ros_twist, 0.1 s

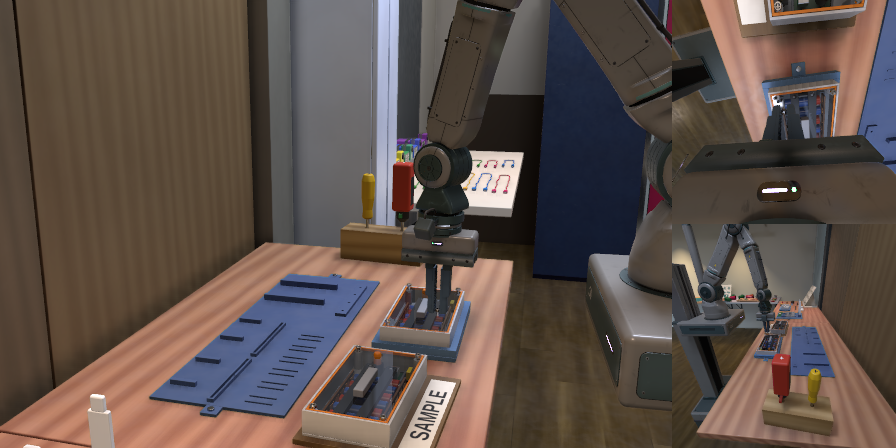R 399 -58 76, 0 0 -100, 99 -11 0, 8. Base. Camera 326 1020 470, 21 -95 -24, -98 -21 0

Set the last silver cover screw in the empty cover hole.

twist: {linear: {x: -0.029, y: 0.033, z: -0.026}, angular: {x: -0.02, y: -0.04, z: 0.09}}
gripper: {position: 0.000}
cmd_vel: {linear: {x: 0.000, y: 0.000}, angular: {z: 0.00}}
